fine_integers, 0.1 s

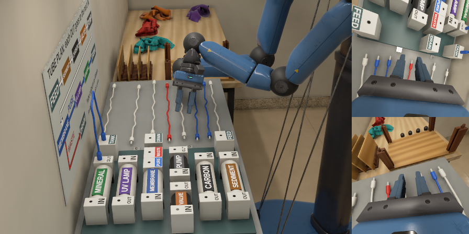R 393 -431 62, -33 -80 -50, -92 38 0, 29. L 541 -8 132, 32 39 -87, 94 -23 24, 29. Base. Camera 947 1296 848, -25 -84 -48, -96 29 -3
39292,-43066,6187,12089,-18094,6946,2924,54072,-812,13152,-22626,-18835,-7721,2889,0,0,0

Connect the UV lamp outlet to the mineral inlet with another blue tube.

39142,-43074,6244,12099,-18109,6967,2924,53891,-826,13255,-22642,-18843,-7752,2889,-4273,1077,554
